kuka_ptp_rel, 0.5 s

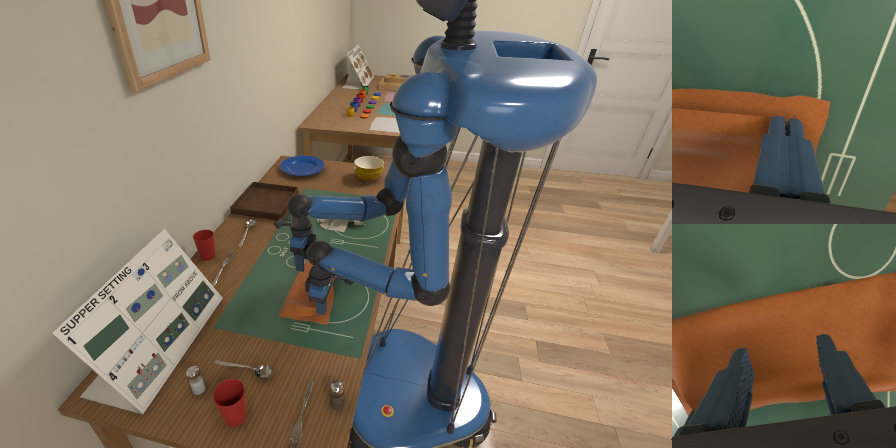R joints -35 12 94 0 -106 -143, 430 33 851, 0 0 -100, -3 -100 0, 54. L joints -11 -17 114 0 -96 11, 326 170 789, 0 0 -100, 0 100 0, 2. Torso joints 706. Base. Camera 53 1017 1719, 21 -80 -56, -97 -25 -1

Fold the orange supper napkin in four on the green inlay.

L: PTP_REL {A1 2.35, A2 -0.33, A3 0.08, A4 0.03, A5 0.21, A6 -1.87}
L: GRIP(42.1)
